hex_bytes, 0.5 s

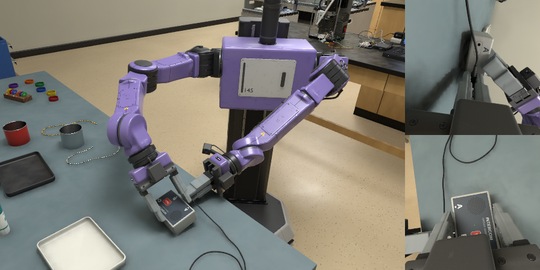R -56 529 573, 51 79 -33, -77 24 -60, 65. L -21 542 632, -77 25 -59, -19 -97 -15, 8. Camera 578, 1 50 87, 100 -2 0

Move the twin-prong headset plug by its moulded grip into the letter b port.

7F57E08028008008006C08027FB8807F980180EFFF
